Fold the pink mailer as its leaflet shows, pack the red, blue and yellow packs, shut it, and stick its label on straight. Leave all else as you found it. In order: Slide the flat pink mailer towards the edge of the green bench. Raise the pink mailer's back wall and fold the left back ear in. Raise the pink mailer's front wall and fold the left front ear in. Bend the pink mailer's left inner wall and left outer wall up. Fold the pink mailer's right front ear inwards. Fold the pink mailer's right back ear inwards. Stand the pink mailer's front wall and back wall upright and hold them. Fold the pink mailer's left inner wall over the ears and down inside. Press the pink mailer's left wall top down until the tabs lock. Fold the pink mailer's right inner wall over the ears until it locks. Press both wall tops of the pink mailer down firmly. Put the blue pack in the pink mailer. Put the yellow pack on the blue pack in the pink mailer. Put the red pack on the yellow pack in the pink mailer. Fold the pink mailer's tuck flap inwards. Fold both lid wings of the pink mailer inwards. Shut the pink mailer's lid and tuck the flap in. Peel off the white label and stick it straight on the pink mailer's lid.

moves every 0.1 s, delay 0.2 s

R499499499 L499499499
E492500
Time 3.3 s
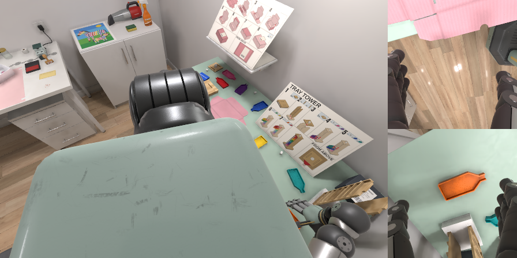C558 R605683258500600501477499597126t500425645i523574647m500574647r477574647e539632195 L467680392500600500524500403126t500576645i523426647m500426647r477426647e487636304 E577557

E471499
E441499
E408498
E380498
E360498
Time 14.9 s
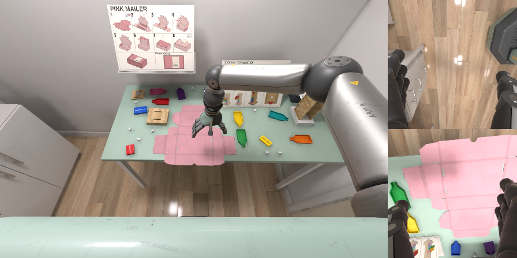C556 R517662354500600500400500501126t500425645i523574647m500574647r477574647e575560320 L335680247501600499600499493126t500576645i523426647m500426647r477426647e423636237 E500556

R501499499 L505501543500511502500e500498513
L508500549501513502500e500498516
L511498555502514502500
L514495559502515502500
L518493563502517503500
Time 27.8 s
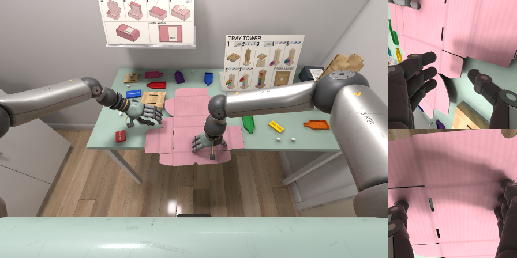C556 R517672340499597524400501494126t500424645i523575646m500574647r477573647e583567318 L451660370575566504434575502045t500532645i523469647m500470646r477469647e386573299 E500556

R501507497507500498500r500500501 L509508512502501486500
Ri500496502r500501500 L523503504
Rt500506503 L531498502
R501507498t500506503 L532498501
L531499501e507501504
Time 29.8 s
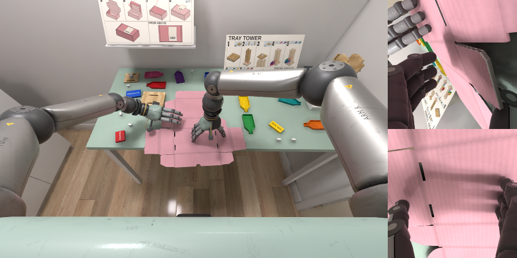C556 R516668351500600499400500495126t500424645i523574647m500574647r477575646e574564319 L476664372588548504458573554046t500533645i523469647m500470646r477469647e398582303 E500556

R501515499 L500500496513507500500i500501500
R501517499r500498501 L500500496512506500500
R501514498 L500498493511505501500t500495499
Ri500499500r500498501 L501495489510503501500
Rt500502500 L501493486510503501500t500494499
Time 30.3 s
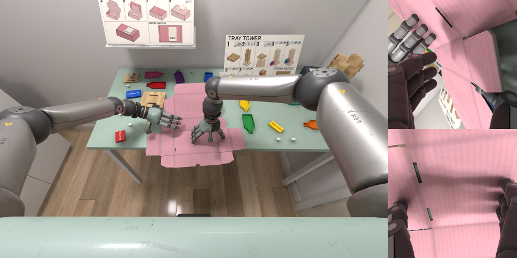C556 R516672352499600500400499496126t500423645i523575647m500574647r477575646e573566320 L476665371588548504464559572048t500535645i523469647m500470646r477469647e397582303 E500556

Rm500499500r500498501 L501492484512504501500t500493499
R502510498500500499500t500503501r500498502 L501493483514505501500t500492499
L501496481515505501500t500491499
Rt500504502i500499501r500497502 L501498480515504502500
L500500480514504502500t500491498
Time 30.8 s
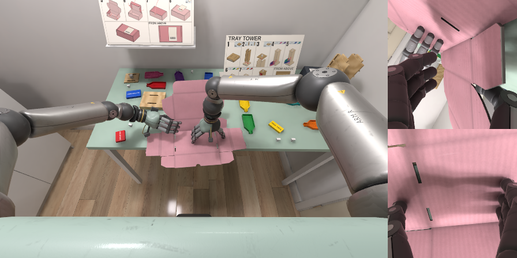C556 R516672353499600500400499495126t500422644i523575646m500574646r477575646e573567320 L476661365587548509469540586048t500535645i523470647m500470646r477469647e388578299 E500556

Rt500505502 L500502485508503501500t500491498e494496496
Ri500498501 L501502493501501501500t500491498
Rr500496501 L500502504493498500500
Rt500505503 L500502513486496499500
Rt500506503 L500503517482495498500
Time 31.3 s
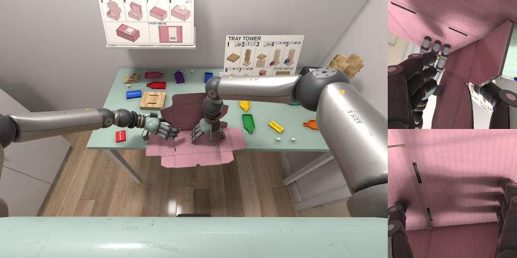C556 R516673353499600500400499495126t500423644i523575646m500574646r477575647e573567320 L476661360587548513471527592043t500530645i523470647m500470646r477469647e384576297 E500556

Rm500498501r500496501 L501505517482495499500t500496499
Rr500496501 L501507516482495499500t500498500
Rt500507503 L500509514483494499500t500499500
L494507510484490499500t500500501
Ri500497501 L486502506486485499500t500501500
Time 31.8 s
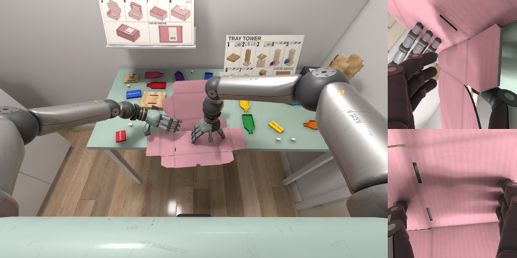C556 R516672353499600500400499495126t500423644i523575647m500574646r477575646e573567320 L476663368588548506466553578040t500528644i523470647m500470646r477469647e392579302 E500556

Rr500495502 L480499504487482499500t500502500
Rt500508503 L479499503488482499500t500503500
L480500504488483499500t500503500
L482500505488483499500t500503501
L489500503492489499500
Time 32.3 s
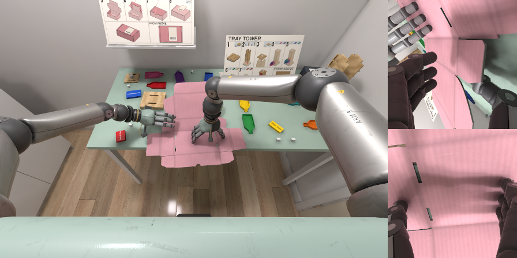C556 R516672353499600500400499495126t500423644i523575646m500574646r477575646e573567320 L467664372585549519449571549042t500530644i523470647m500470646r477469647e387583297 E500556

hold
Rt500509503i500496501r500494502
Rt500509504m500497502r500494503
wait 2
Ri500496502
Rt500509504 L502500501
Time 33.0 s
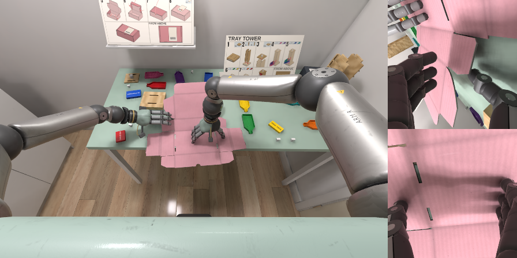C556 R516672353499600500400499495126t500423645i523574646m500574647r477575647e573567320 L463665373583550525445575535045t500532645i523470647m500470646r477469647e383583293 E500556

Rt500510504r500494502
Rm500497501
hold
Rt500510503r500494502
L501499496500499500500
Rr500493502 L503497486499498500500
Rm500496501 L504493480499498498500
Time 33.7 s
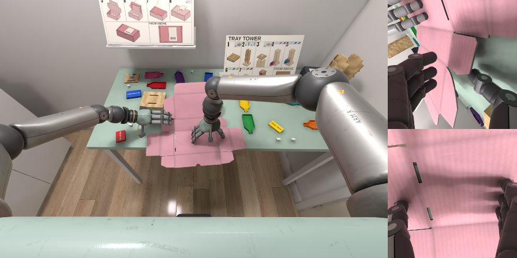C556 R516672353499600500400499495126t500424645i523574646m500575647r477575646e573567320 L463665373583549525445575535045t500532645i523470647m500470646r477469647e384583293 E500556

Rt500511504 L504486480498501495500
L505483481497503494500
L509483484497504494500t500499499
Rr500493503 L514486486496505494500
L519489489496505493500e505500506
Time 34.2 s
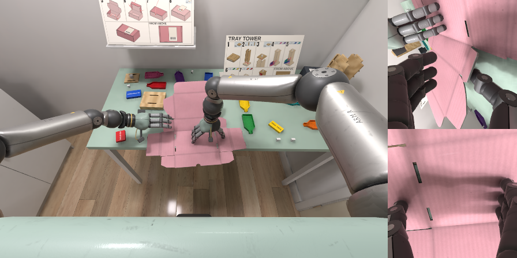C556 R516672353499600500400499495126t500423644i523574646m500574646r477574646e573567320 L465659363586545523450580533046t500533646i523470647m500470646r477469647e378582287 E500556

Ri500495502 L523492494496504494500
Rt500512505 L525496499495502496500t500498500
L526500504494500498500
Rm500496502 L524504508495498499500
L523508512495498499500
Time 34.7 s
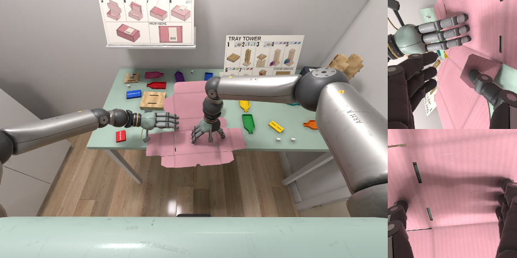C556 R516673353499600500400499495126t500424645i523574646m500574646r477574646e573567320 L477654360592538514460587528045t500532645i523470647m500470646r477469647e381584290 E500556

L520512514495498499500
L514511512496498500500
L507507506498499500500
Rr500492503 L494501496499500499500
L475496481497500496500t500501500
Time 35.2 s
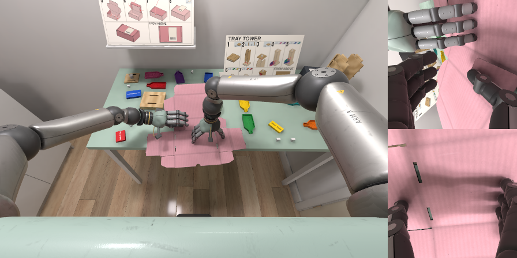C556 R516672353499600500400499495126t500424645i523574646m500574647r477574646e573567320 L485659366592537514461590520044t500531645i523470647m500470646r477469647e390589295 E500556

Rt500512505m500495502 L463493470496499494500
L460493464495500493500
Rt500512504 L465496462495501493500
L468500459495500493500
Rt500513504 L472502456495500493500
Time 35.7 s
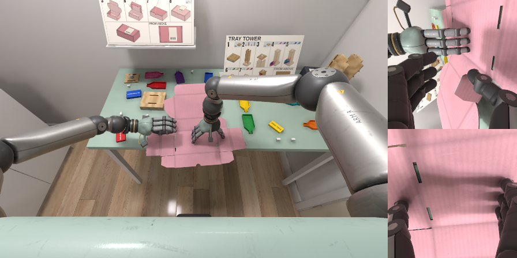C556 R516672353499600500400499495126t500424645i523574647m500574647r477574647e573567320 L469656350595529512470594513044t500532645i523470647m500470646r477469647e376586282 E500556

L474502456495501493500
L478505454495501493500e485495475
Ri500495502 L486509452495500493500
L494512452495500493500
L500515451495501493500
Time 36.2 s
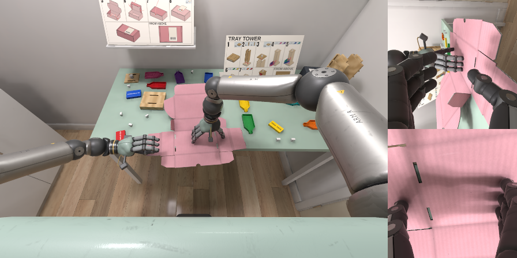C556 R516672353499600500400499495126t500424645i523574647m500574647r477574647e573567320 L456659326598518510482598504044t500532645i523470647m500470646r477469647e366584266 E500556

L505521462496501492500
L511532480498500491500
L521531500500500493500
Rm500495501 L536517510
L546503515
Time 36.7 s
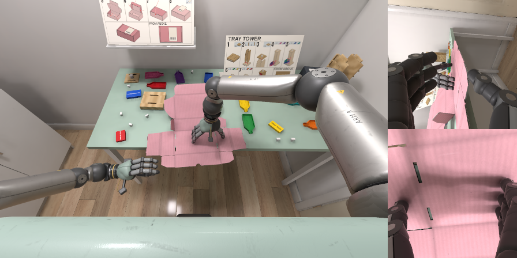C556 R516672353499600500400499495126t500424645i523574647m500574647r477574647e573567321 L458670310600505508495600499044t500532645i523470647m500470646r477469647e369593261 E500556

L551499516
L541493514
Ri500494503 L521482509500500504500e496489510
Rm500496502 L507473507499500508500
L502470509499500512500
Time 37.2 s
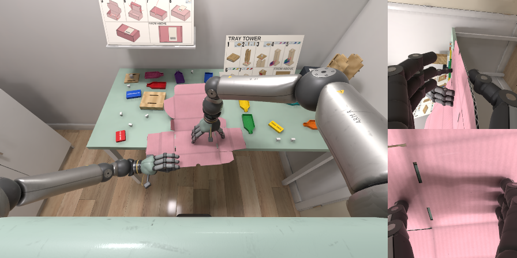C556 R516672353499600500400499495126t500424645i523574646m500574646r477574647e573567320 L480670317600504508496600499045t500532645i523470647m500470646r477469647e379604268 E500556

Ri500494502 L504472514499500515500
L505476519499500517500t500494500
L505482522500500518500t500493499
Rr500492502 L505487525500501518500t500492499
L505493526500501517500t500492499
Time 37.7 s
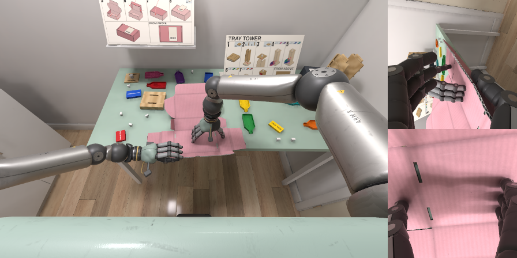C556 R516672353499600500400499496126t500424645i523574647m500574646r477574647e573567320 L482658325594533508467594496049t500536645i523470647m500470646r477469647e371587273 E500556

L505499527500500517500t500492499
Ri500493502 L504501523500500514500
L502500514
Rr500493503 L500499502501500500500
Rm500495502 L498497491501500493500
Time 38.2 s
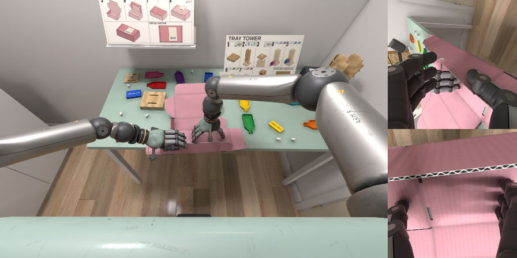C556 R516672353499600500400499496126t500425645i523574646m500574646r477573646e573567320 L483657335583555507446584495042t500529644i523470647m500470646r477469647e374582282 E500556

L497497484501500489500t500499500
L498499482501500487500t500501500
L498502481501500485500t500502500
L498506482501500485500t500503501e498511487
L494508485501500489500t500504501
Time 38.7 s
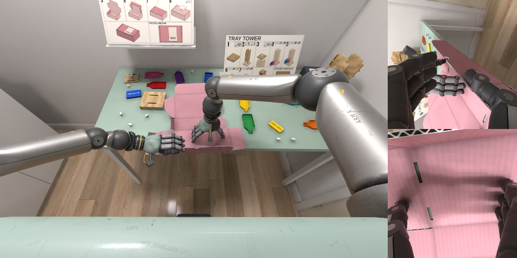C556 R516672353499600500400499496126t500425645i523574646m500574646r477573647e573567320 L482656328591540508460592496041t500528644i523470647m500470646r477469647e371584276 E500556

L486509490
L480509494
L479509495500500501500
Rm500495503r500494503 L479509495500500502500
L479509495500500502500
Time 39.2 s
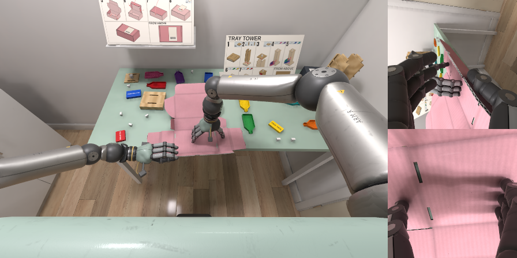C556 R516672353499600500400499496126t500425645i523574646m500574646r477573647e573567320 L474661322595529508472596497044t500532645i523470647m500470646r477469647e369586269 E500556

Ri500493503 L484506496
Ri500494503m500495502 L492503498500500501500
hold
Rt500511505r500494502
Rt500511504
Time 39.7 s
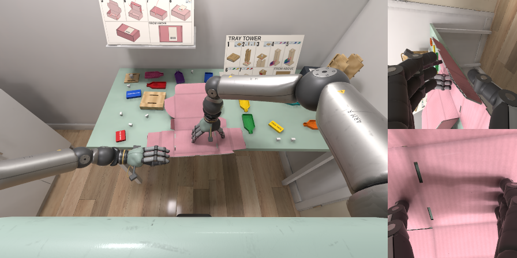C556 R516672354499600500400499496126t500425645i523574647m500574647r477574647e573567320 L467664320595531508469595497045t500532645i523470647m500470646r477469647e367585267 E500556

Rm500495501 L499498504
Rt500511504r500495501 L494494513500501500500
Ri500495502 L493490520500502500500
L499486522
Ri500495501 L507485522
L515485520
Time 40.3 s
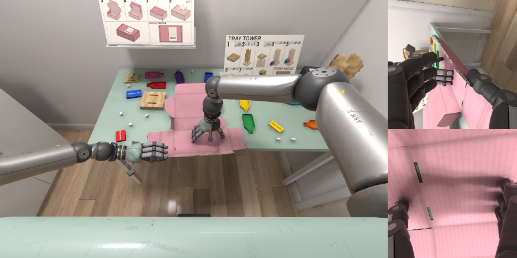C556 R516672354499600500400499496126t500425645i523573647m500574647r477573647e573567320 L465661325595530507470595498045t500532645i523470647m500470646r477469647e367584269 E500556

Rm500496501 L521488517
Rt500511504r500496502 L526492512t500499499
L529496506e511505514
L530501500
Ri500495502m500496502 L529505494t500498499
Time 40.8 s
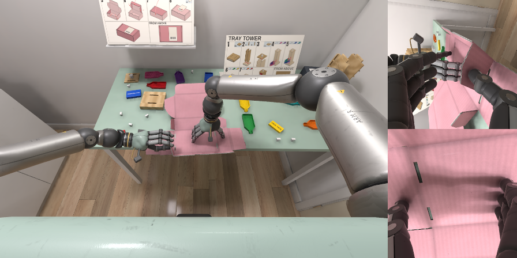C556 R516672353499600500400499496126t500425645i523574646m500574646r477574647e573566320 L474655335595531506470595498046t500533645i523470647m500470646r477469647e372585276 E500556

L525510487
Rt500510503 L519510487t500499500
L509506493
Ri500495502 L493500498500499499500
L471498500500497496500t500501501
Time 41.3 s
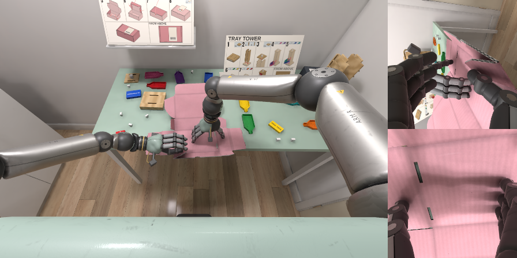C556 R516672353499600500400499496126t500425645i523574646m500574646r477574647e573567320 L487658331595530506470595498044t500531644i523470647m500470646r477469647e376590278 E500556

L456498501501495494500
L451498500501495493500
L452500494501495493500
L457505484501495493500
Rt500509504 L459508477501494493500
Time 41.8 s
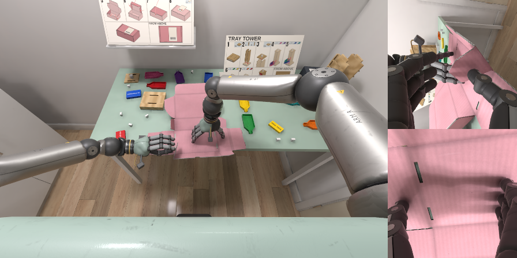C556 R516672353499600500400499496126t500425645i523574646m500574646r477574647e573567320 L468657330597522513478598497045t500532645i523470647m500470646r477469647e368587267 E500556

L460510473501494493500
L464516475501495494500
Rm500496502r500496501 L473528479501497495500
Ri500496502 L484539485
L490547488500499499500
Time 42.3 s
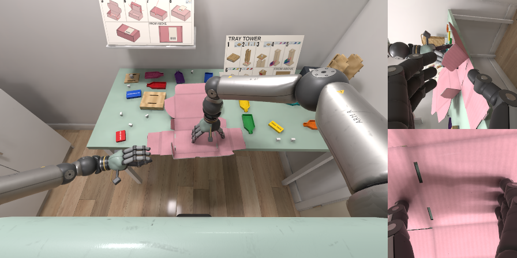C556 R516672354499600500400499496126t500425645i523574647m500574647r477574647e573567321 L447662319597511522489599497045t500532645i523470647m500470646r477469647e364587256 E500556

L493549491
L494549491
L496540498
Rt500509503 L501520512
L505504523
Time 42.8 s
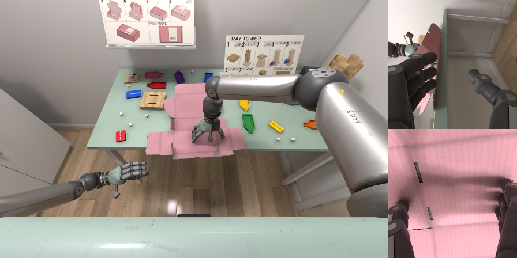C556 R516672354499600500400499496126t500425645i523574647m500574647r477574646e573567320 L441687313597508524492600498045t500532645i523470647m500470646r477469647e375604255 E500556

L506500528
Rm500496501 L506500527
Rt500508503r500497502 L506499527
L505499521
L503499511
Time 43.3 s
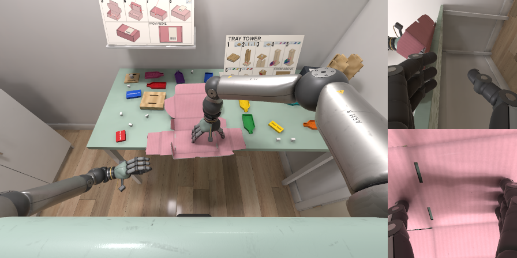C556 R516672353499600500400499496126t500425645i523574647m500574647r477574646e573567320 L442692325597508524492600498045t500532645i523470647m500470646r477469647e385612264 E500556

hold
hold
hold
L502487500
L503474500
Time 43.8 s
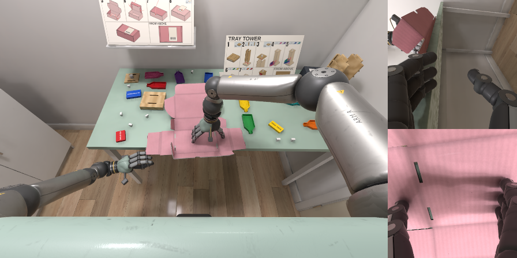C556 R516672353499600500400499496126t500425645i523574647m500574646r477574647e573567320 L443692329597508524492600498045t500532645i523470647m500470646r477469647e386612266 E500556

Rr500497501 L503468500
L504468499500501500500
L507469500500503500500e483477505
L510470502500506500500e488477513
L514470504500510502500e491475518
